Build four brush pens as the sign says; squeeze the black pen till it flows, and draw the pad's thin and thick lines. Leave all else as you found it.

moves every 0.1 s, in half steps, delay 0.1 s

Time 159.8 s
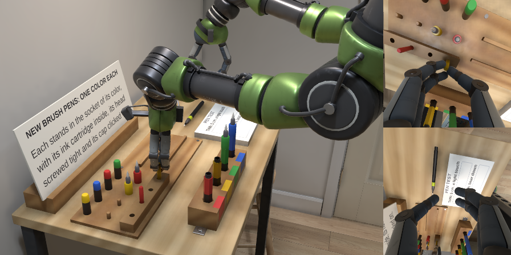C528 R512610540500600499600500493030t500476645i512523647m488523646e598561486 L484627454496600492507508599000t500508645i512489647m488495645e554559388

L508426497
L531414489500492500500
L560412481500484500500
L587420474500476500500
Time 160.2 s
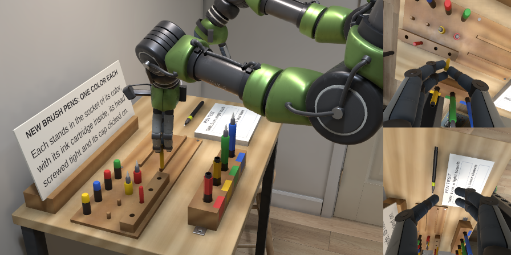C528 R512610540500600499600500493030t500476645i512523647m488523646e598561486 L487615453496600493504508600000t500508645i512489647m488495645e556559386

L601430469500474500500
L608444465498474500500
L603456467498478500500
L585474473
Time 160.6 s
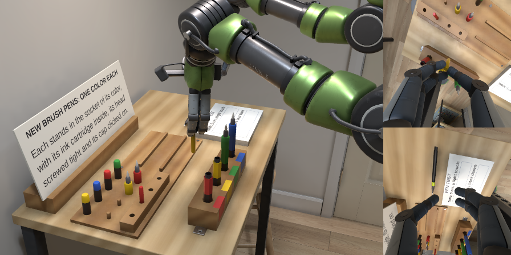C528 R513610540500600499600500493030t500476645i512523647m488523646e598561486 L507602447496600491487508599000t500508645i512489647m488495645e572562374

L560490479500494498500
L533500489
hold
hold
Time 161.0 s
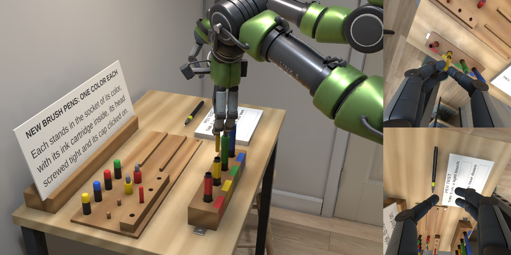C528 R513610540500600499600500493030t500476645i512523647m488523646e598561486 L515601444497600491484508598000t500508645i512489647m488495645e576562369

hold
hold
hold
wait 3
L502506500498500502500t500497499i500508497
